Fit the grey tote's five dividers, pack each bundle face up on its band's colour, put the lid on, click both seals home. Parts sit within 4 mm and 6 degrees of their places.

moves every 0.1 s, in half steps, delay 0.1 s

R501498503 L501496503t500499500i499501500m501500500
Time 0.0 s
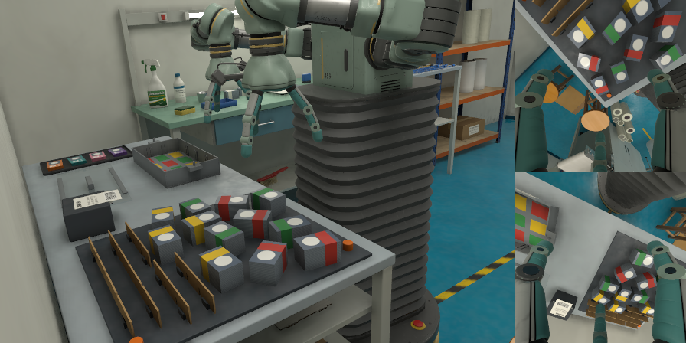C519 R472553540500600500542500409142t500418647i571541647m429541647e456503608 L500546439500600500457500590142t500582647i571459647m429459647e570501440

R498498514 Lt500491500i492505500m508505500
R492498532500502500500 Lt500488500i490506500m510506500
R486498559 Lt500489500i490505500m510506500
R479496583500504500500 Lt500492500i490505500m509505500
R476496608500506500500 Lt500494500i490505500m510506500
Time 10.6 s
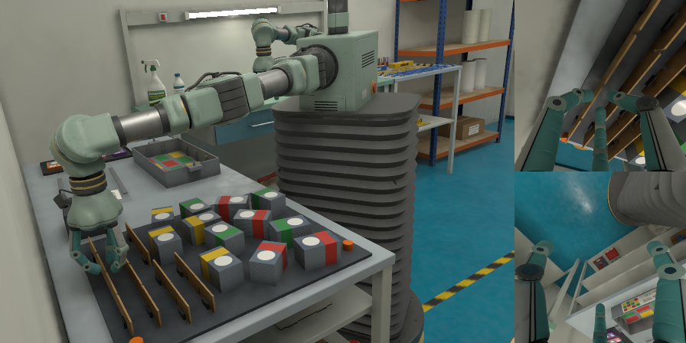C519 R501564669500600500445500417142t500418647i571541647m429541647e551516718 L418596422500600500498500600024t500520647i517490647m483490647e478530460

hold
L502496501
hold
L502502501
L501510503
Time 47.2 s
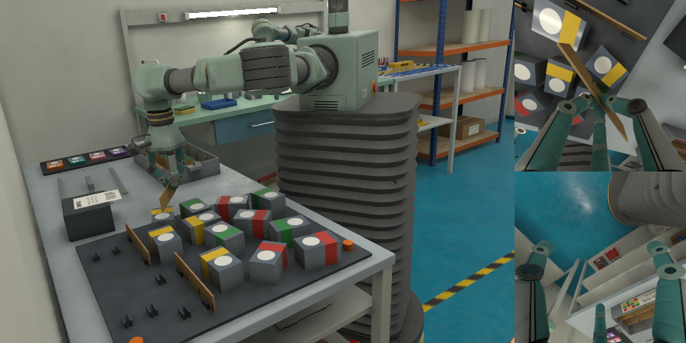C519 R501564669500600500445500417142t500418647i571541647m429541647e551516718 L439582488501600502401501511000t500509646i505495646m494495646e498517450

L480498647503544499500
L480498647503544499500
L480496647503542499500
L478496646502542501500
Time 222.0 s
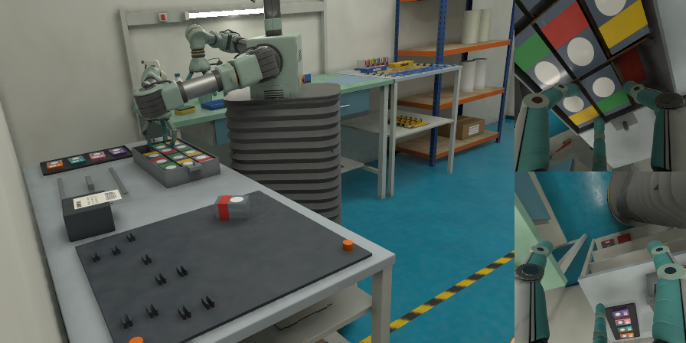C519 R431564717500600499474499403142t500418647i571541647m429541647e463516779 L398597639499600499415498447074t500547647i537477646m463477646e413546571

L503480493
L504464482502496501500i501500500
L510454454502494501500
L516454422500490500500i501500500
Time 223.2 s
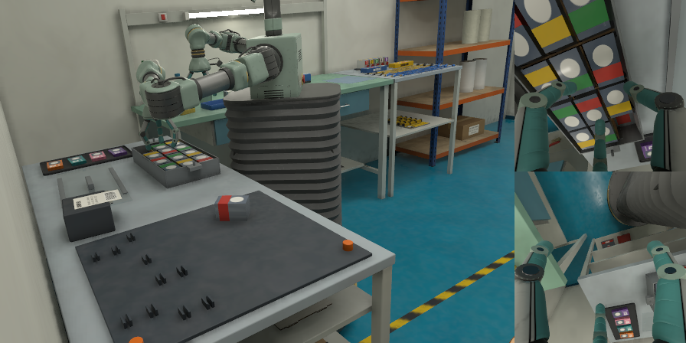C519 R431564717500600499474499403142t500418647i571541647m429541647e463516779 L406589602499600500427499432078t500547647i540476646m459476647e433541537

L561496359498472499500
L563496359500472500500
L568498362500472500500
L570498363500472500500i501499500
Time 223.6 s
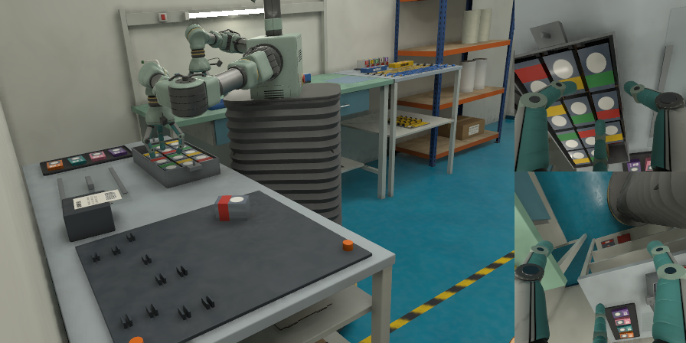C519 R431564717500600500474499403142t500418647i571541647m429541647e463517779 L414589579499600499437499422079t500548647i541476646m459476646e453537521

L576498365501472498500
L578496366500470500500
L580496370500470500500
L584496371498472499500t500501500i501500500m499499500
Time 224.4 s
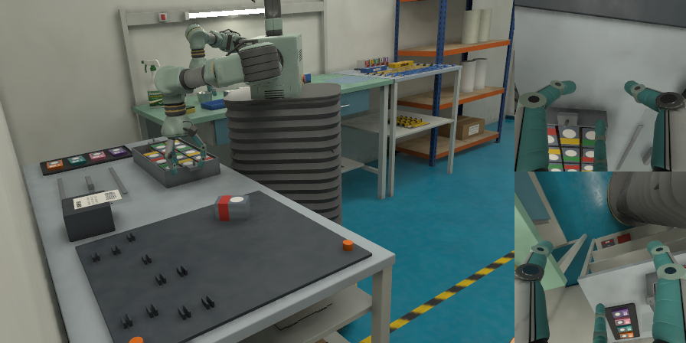C519 R431564717500600500474500403142t500418647i571541647m429541647e463517779 L437589538500600499463499407081t500549647i542476646m458476646e500518509

L600496383500476500500
L604496385500476500500
L607496389500478500500
L610498392500478500500e592482534
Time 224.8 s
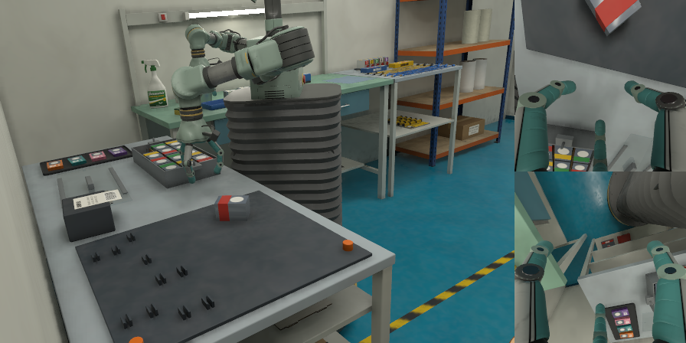C519 R431564717500600500474500403142t500418647i571541647m429541647e463517779 L452589519500600500476500403081t500549647i542476646m458476646e519511512

L605502401500482500500
L595508414500484500500
L573518437498488499500
L551526457498492499500
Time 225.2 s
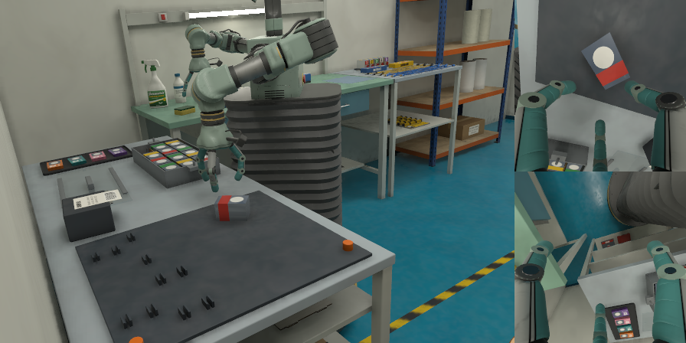C519 R431564717500600500474500403142t500418647i571541647m429541647e463517779 L467590503499600500486500401081t500549647i542476646m458476646e533509517

L527522480
hold
L505504498
hold
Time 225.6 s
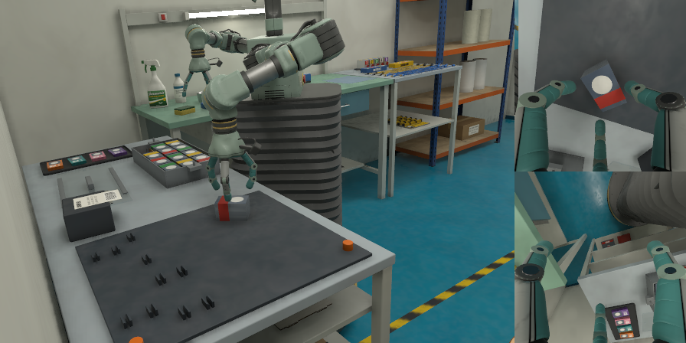C519 R431564717500600500474500403142t500418647i571541647m429541647e463517779 L473593498500600500490500401081t500549647i542476646m458476646e536510518

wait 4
L503496503
L502496505
hold
hold
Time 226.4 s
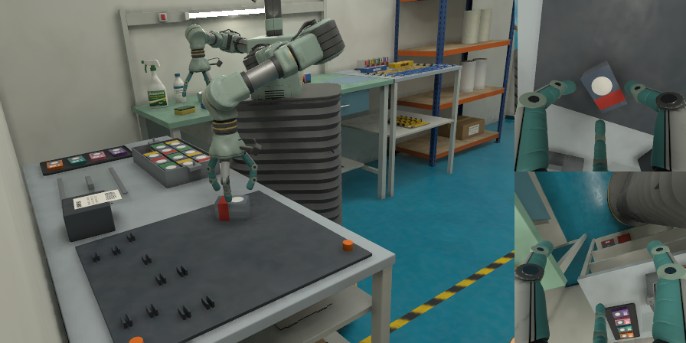C519 R431564717500600500474500403142t500418647i571541647m429541647e463517779 L473594498500600500490500401081t500549647i542476646m458476646e536510518

hold
L502504501500504500500
L504514502500508500500
L504524502
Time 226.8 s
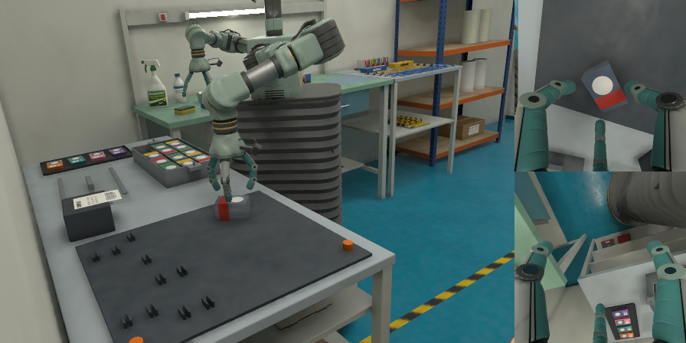C519 R431564717500600500474500403142t500418647i571541647m429541647e463517779 L473594498500600500489500401081t500549647i542476646m458476646e536510518

L501530503500506500500
L501530503
L501528503t500496500i496502500m504502500
L502520501t500488500i489506500m510506500
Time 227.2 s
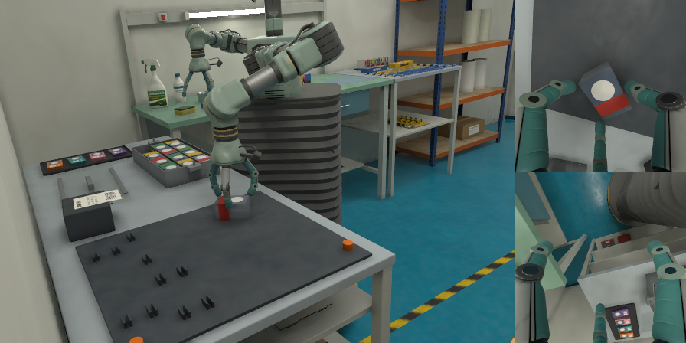C519 R431564717500600500474500403142t500418647i571541647m429541647e463517779 L473599498500600500486500401081t500549647i542476646m458476646e535511517

L502514501t500488500m510506500
Lt500495500i490506500m510506500e499512497
Lt500497499i499502500m501503500
Lt500493498i497505499m503505499
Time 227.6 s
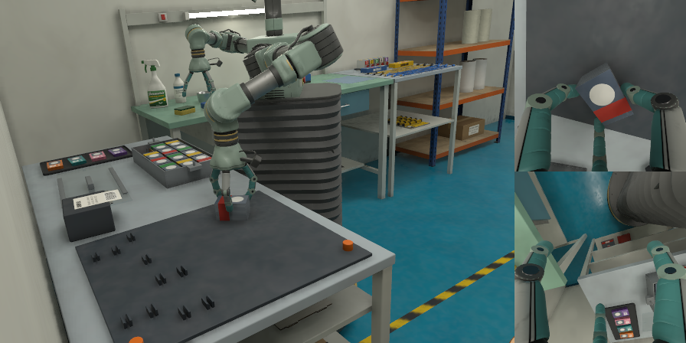C519 R431564717500600500474500403142t500418647i571541647m429541647e463517779 L473601498500600500486500401064t500542647i533479647m467479647e535513517

Lt500488497i494507497m506507497
Li494508498
Lt500490498m506508498
Li496508498m504508498
Li496509498
L502494501
L502480501
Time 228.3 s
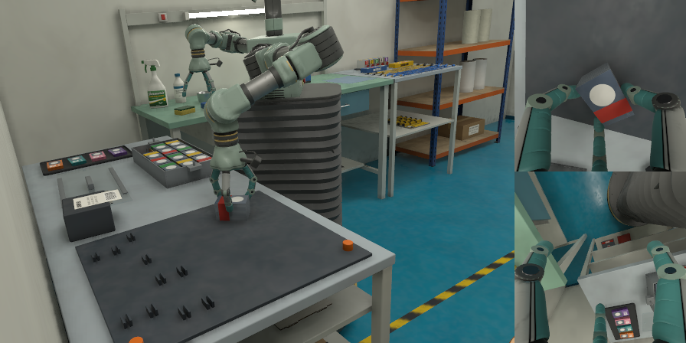C519 R431564717500600500474500403142t500418647i571541647m429541647e463517779 L473601498500600500486500401062t500542647i532480646m469480646e535514517

L501460503i497508499m503508499
L492434512500504500500
L477414527500508500500
L455410550500512500500i497508498m502508499
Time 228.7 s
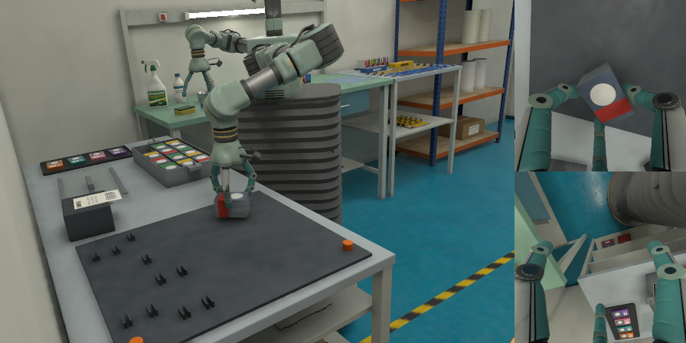C519 R431564717500600500474500403142t500418647i571541647m429541647e463517779 L473597498500600500486500401062t500543647i532480646m468480646e535511517

L431418572500514500500e465476490
L415436588500516500500
L405452599500518500500i493505498m507505498
L405468606500520500500
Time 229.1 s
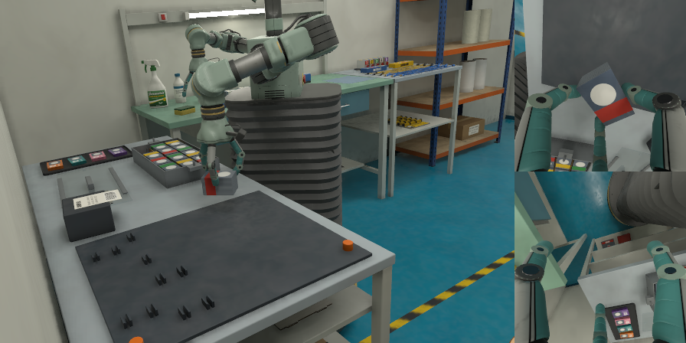C519 R431564717500600500474500403142t500418647i571541647m429541647e463517779 L464585507500600500479500402062t500543647i532481646m468481646e531507517

L405480610502522501500
L406490613502522501500
L405494615501524503500
L407496615499524502500
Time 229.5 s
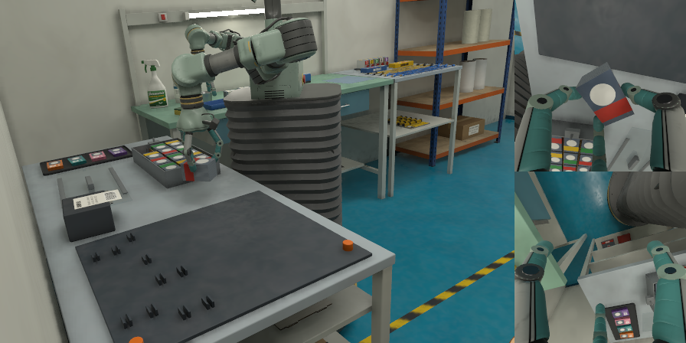C519 R431564717500600500474500403142t500418647i571541647m429541647e463517779 L450581523501600500469500405060t500542647i529480645m471480645e517508512

L409496616499524502500e360562479
L410496619500526500500e350576486
L411496620502526501500
L413496621502526501500
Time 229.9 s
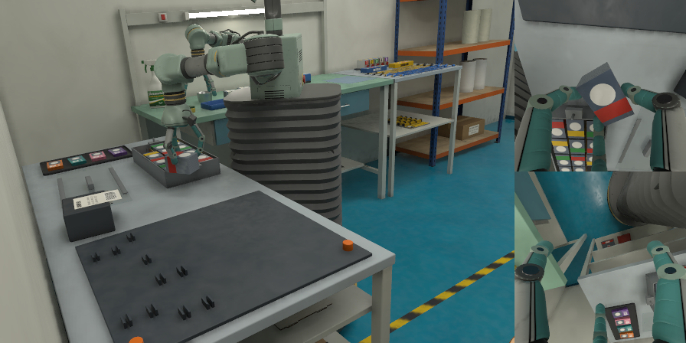C519 R431564717500600500474500403142t500418647i571541647m429541647e463517779 L435581541500600499457499410059t500542647i529480645m471480645e497516509

L415496622502526501500
L418496625500526500500
L420496626499526502500e332590559
L421496628499526502500e337570572
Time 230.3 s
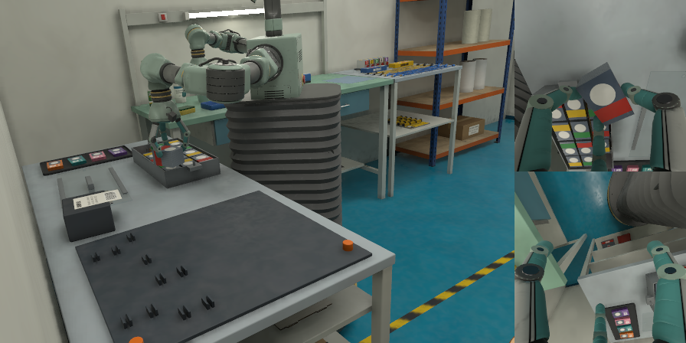C519 R431564717500600500474500403142t500418647i571541647m429541647e463517779 L422581559500600500444500417059t500542647i529480645m471480645e473531512

L423496628499526502500
L425494628499526502500
L427494629500524500500
L429494630500524500500e374502600
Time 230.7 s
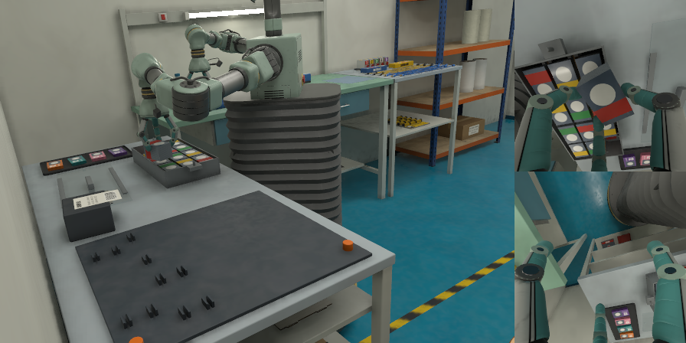C519 R431564717500600500474500403142t500418647i571541647m429541647e463517779 L410582579500600500433500425059t500542647i529480645m471480645e449540523

L430496631500524500500
L431496634499524502500e392484609
L434496633501522503500e400480615
L438494634501520503500
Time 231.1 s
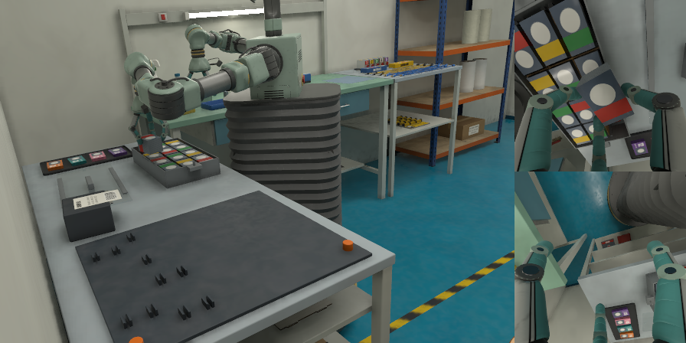C519 R431564717500600500474500403142t500418647i571541647m429541647e463517779 L399581599501600500424500434059t500542647i529480645m471480645e431541539

L439496632501518503500
L446500625501516503500
L453508611499514502500
L467518582
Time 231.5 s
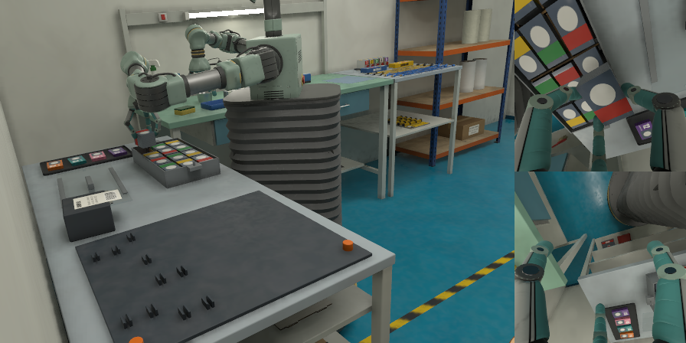C519 R431564717500600500474500403142t500418647i571541647m429541647e463517779 L389581620500600500418500443059t500542647i529480645m471480645e418538557

L479526554500506500500
L490522526502504501500
L498514510
hold
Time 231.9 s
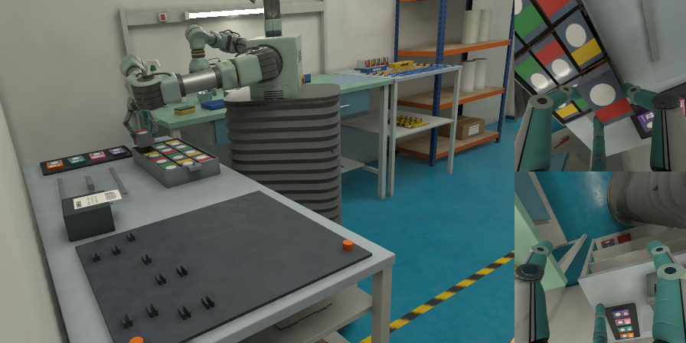C519 R431564718500600499474499403142t500418647i571541647m429541647e463517779 L385585631500600499416500446059t500542647i529480645m471480645e413539568

hold
hold
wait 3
L503496497
hold
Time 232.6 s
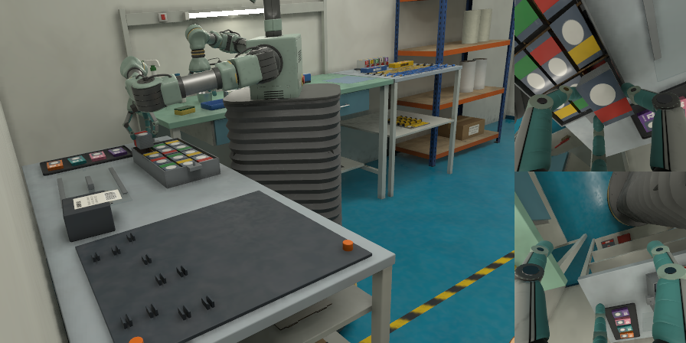C519 R431564717500600499474499403142t500418647i571541647m429541647e463517779 L385586631500600500415500447059t500542647i529480645m471480645e413540568

hold
hold
hold
L503500499
L504506500497500501500
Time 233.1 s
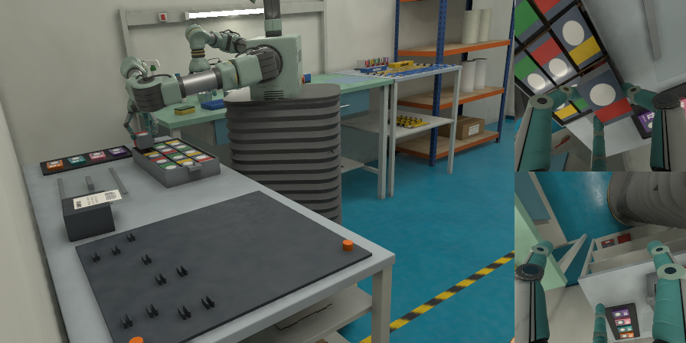C519 R431564717500600500474499403142t500418647i571541647m429541647e463517779 L385586631500600500415500447059t500542647i529480645m471480645e414540568

L504518500
L504526500
L503532499
L503532499
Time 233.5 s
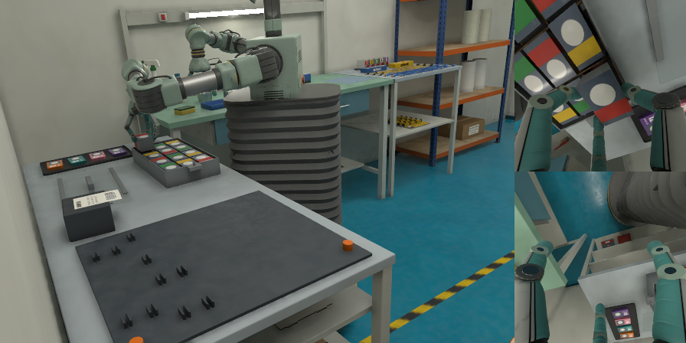C519 R431564717500600500474499403142t500418647i571541647m429541647e463517779 L385589631499600499415499447059t500542647i529480645m471480645e414542568

L503530499
L503528499t500490498
L504522500t500493499i500504500m500504500
L504514502t500499500i506500501m494500501
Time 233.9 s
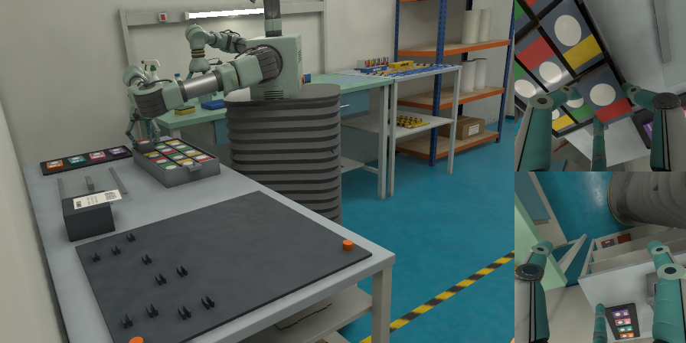C519 R431564717500600500474499403142t500418647i571541647m429541647e463517779 L385594631499600499415499447059t500542647i529480645m471480645e414545568

Lt500503500i510497501m490497501
Lt500503500i511497501m489497501
Lt500503499i508498500m492498500
Lt500501500i503499500m497499500
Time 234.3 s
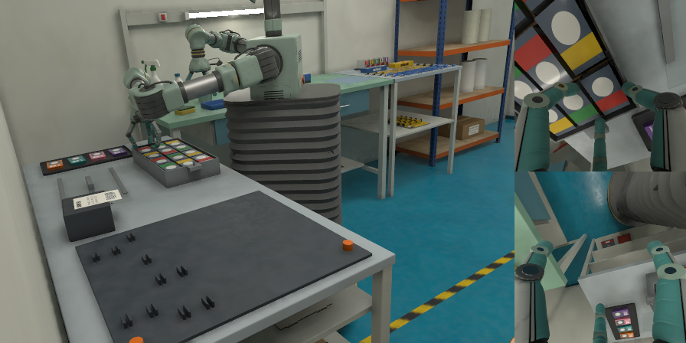C519 R431564717500600500474499403142t500418647i571541647m429541647e463517779 L385596631499600499415499447074t500545647i539477647m461477647e414546568

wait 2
L497482492t500497500i497502500m503502500
L491470481t500494499i492505499m508505499
L475464453t500499500i499500500m501500500
L460470429502502501500t500495499i495503499m505503499
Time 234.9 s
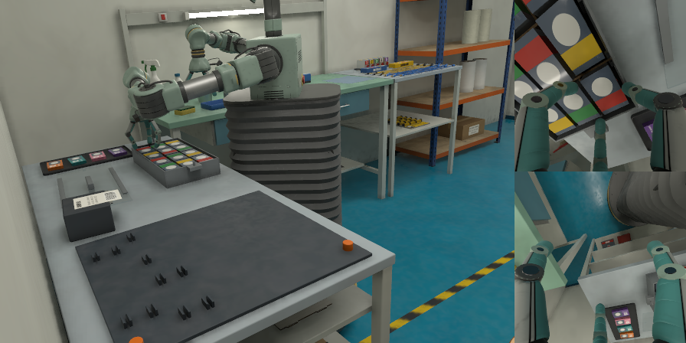C519 R431564717500600499474499403142t500418647i571541647m429541647e463517779 L385594630499600499415499447071t500543646i538479646m462479646e414545568

L442482401502504501500t500497500i498501500m503501500
L433490383502506501500t500498500i497502500
L426494373500506500500t500495499i493504499m507504499
L424496370500506500500t500494501i496502501m503502501
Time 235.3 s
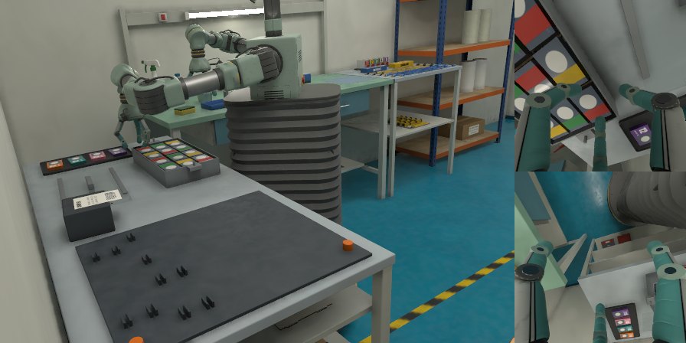C519 R431564717500600499474499403142t500418647i571541647m429541647e463517779 L377591618499600500414499448063t500540646i534480646m466480646e417541560

L424496370500506500500t500496501i497502501m503502501
L424498370500506500500t500497501i497502501m503502501
L426504371500506500500t500495500i496502500m504503500
L427512371t500498499i498501499m502501499
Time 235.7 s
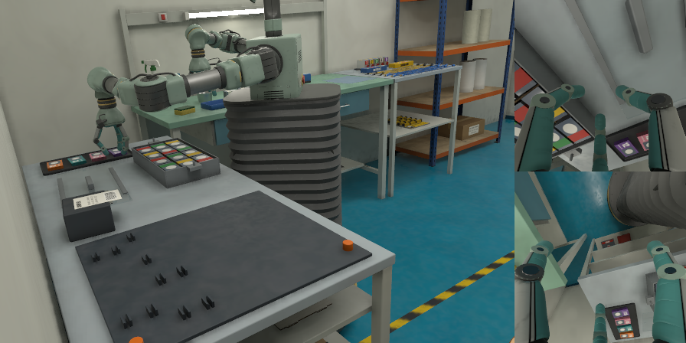C519 R431564717500600500474500403142t500418647i571541647m429541647e463517779 L365591599500600500413500451052t500534647i529483647m471483647e420538554

L433526383500504500500t500495498i494503498m506503498
L443538399499504502500t500498500i498501500m502501500
L462548430t500497500i497502500m503502500
L478548457t500495499i494503498m506504498
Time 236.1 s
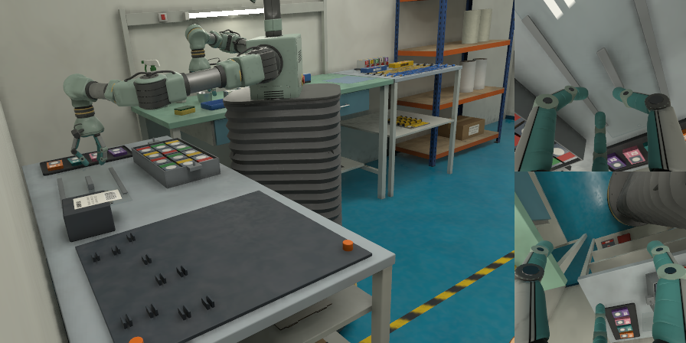C519 R431564717500600500474500403142t500418647i571541647m429541647e463517779 L353594580501600501412501453041t500529646i524486646m476486646e419537555

L491534481t500499500i499501500m501501500
L497518492t500502501i502499501m498498501
hold
hold
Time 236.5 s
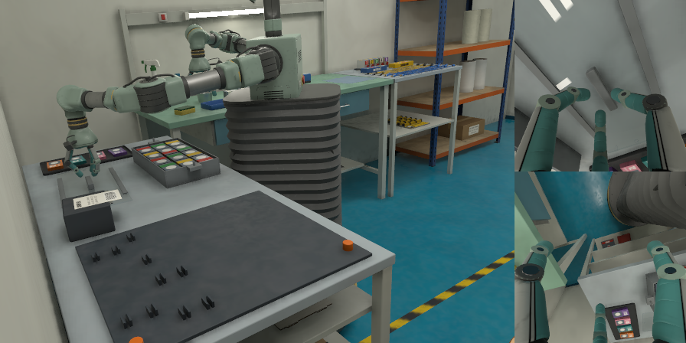C519 R431564717500600500474500403142t500418647i571541647m429541647e463517779 L350601575500600500411500454037t500527646i523487646m477487646e419540556

hold
Lm499500500
hold
L503496503
hold
L505496504
hold
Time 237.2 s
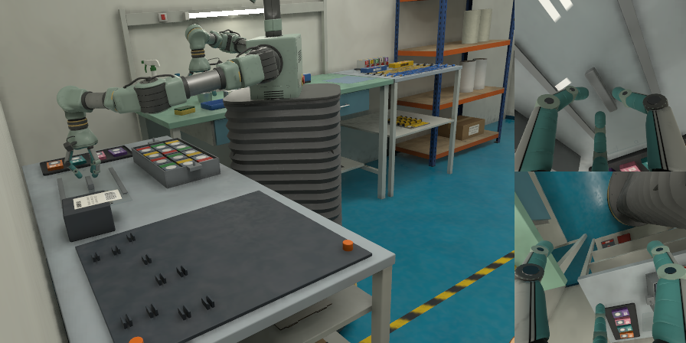C519 R431564717500600500474500403142t500418647i571541647m429541647e463517779 L350601575500600500411500454042t500529647i524486646m475485646e419540556

hold
hold
hold
L503504499
L503514499
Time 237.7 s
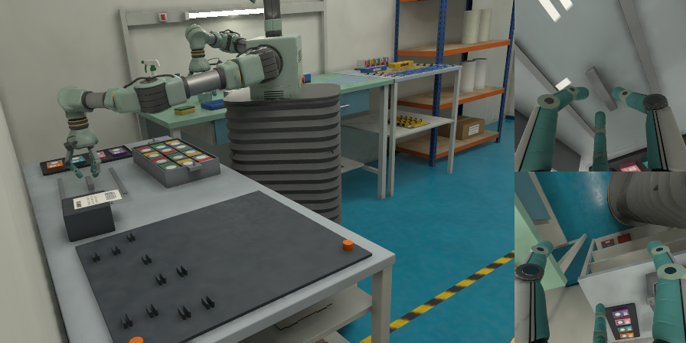C519 R431564717500600500474500403142t500418647i571541647m429541647e463517779 L350601575500600500411500454042t500529647i524486646m475485646e419540556

L503524499
L504532502
L504532502
L504530502t500496500i497502500m503502500
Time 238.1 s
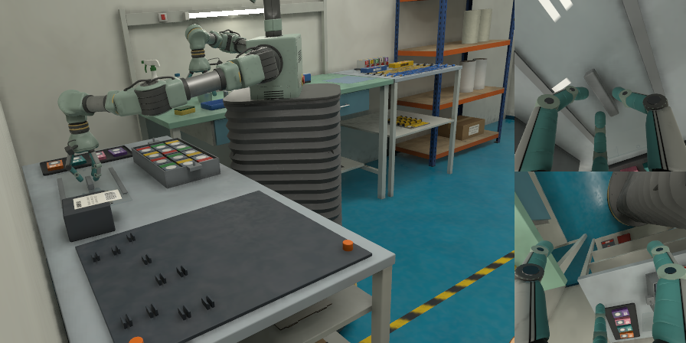C519 R431564717500600500474500403142t500418647i571541647m429541647e463517779 L350605575500600500411500454042t500529647i524486646m475485646e419541557

L502522501t500488500i490506500m510506500
Lt500488500m510506500e495518515
L502506501i491505500m510506500
Lt500497497i496503497m504503497
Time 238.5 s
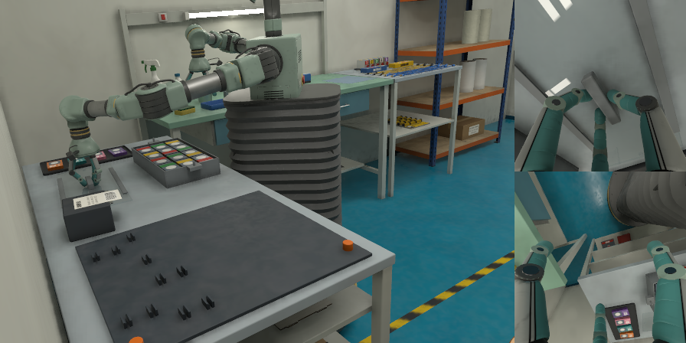C519 R431564717500600500474500403142t500418647i571541647m429541647e463517779 L350609575500600500411500454025t500520647i517490647m483489647e419544557

Lt500491494i490507493m510507493
Lt500484492i484511489m515511489
Li487511491m513510491
Lt500483493i491511494m509511494
